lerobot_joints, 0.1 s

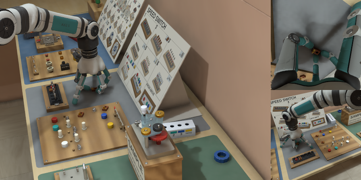R joints -35 81 37 0 62 69, 659 424 799, 0 0 -100, 83 -56 0, 31, tips 0 -24 132, 111 -36 131, 14 19 132, -14 19 132, -113 -36 129. Torso joints 720. Camera 335 -1027 1642, 28 82 -50, 93 -35 -6
{"j1.pos": -35.2, "j2.pos": 80.8, "j3.pos": 36.7, "j4.pos": 0.0, "j5.pos": 62.3, "j6.pos": 69.3, "grip.pos": 20, "thumb_x.pos": 0.0, "thumb_y.pos": -23.8, "thumb_z.pos": 132.5, "index_x.pos": 110.7, "index_y.pos": -35.9, "index_z.pos": 131.2, "middle_x.pos": 13.7, "middle_y.pos": 18.8, "middle_z.pos": 132.4, "ring_x.pos": -14.0, "ring_y.pos": 19.1, "ring_z.pos": 132.5, "little_x.pos": -112.5, "little_y.pos": -36.4, "little_z.pos": 129.1, "t1.pos": 719.7}

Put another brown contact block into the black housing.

{"j1.pos": -35.2, "j2.pos": 81.0, "j3.pos": 36.6, "j4.pos": 0.0, "j5.pos": 62.3, "j6.pos": 69.3, "grip.pos": 20, "thumb_x.pos": 0.0, "thumb_y.pos": -22.8, "thumb_z.pos": 132.6, "index_x.pos": 113.2, "index_y.pos": -36.7, "index_z.pos": 128.7, "middle_x.pos": 13.8, "middle_y.pos": 18.7, "middle_z.pos": 132.6, "ring_x.pos": -14.1, "ring_y.pos": 19.2, "ring_z.pos": 132.6, "little_x.pos": -111.8, "little_y.pos": -36.6, "little_z.pos": 129.7, "t1.pos": 719.6}
